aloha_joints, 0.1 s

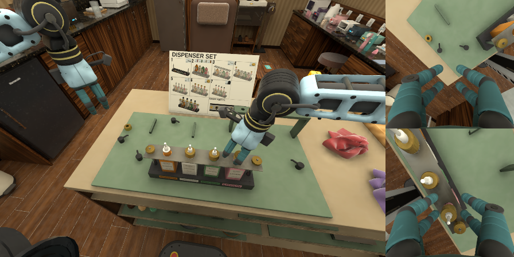R joints 118 41 -109 121 -74 71 -77, 394 -83 169, 7 13 -99, 89 -46 0, 41, tips 18 -29 131, 19 29 131, -19 29 131, -19 -29 131. L joints 124 68 -106 100 -75 104 -98, 446 347 259, 0 0 -100, -65 -76 0, 23, tips 19 19 131, 19 -20 131, -19 -20 131, -19 20 131. Torso joints 698. Base. Camera 132 11 546, 66 9 -74, 13 -99 0
[2.168, 1.184, -1.847, 1.750, -1.306, 1.810, -1.706, 0.20, 0.019, 0.019, 0.131, 0.019, -0.020, 0.131, -0.019, -0.020, 0.131, -0.019, 0.020, 0.131, 2.061, 0.720, -1.902, 2.116, -1.288, 1.245, -1.347, 0.37, 0.018, -0.029, 0.131, 0.019, 0.029, 0.131, -0.019, 0.029, 0.131, -0.019, -0.029, 0.131, 0.698, 0.000, 0.000, 0.000]

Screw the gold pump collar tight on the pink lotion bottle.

[2.167, 1.185, -1.847, 1.751, -1.307, 1.809, -1.706, 0.20, 0.019, 0.019, 0.132, 0.019, -0.020, 0.131, -0.019, -0.020, 0.131, -0.019, 0.019, 0.131, 1.985, 0.732, -1.836, 2.086, -1.234, 1.295, -1.947, 0.37, 0.018, -0.029, 0.131, 0.019, 0.028, 0.131, -0.019, 0.029, 0.131, -0.019, -0.029, 0.131, 0.699, 0.000, 0.000, 0.000]
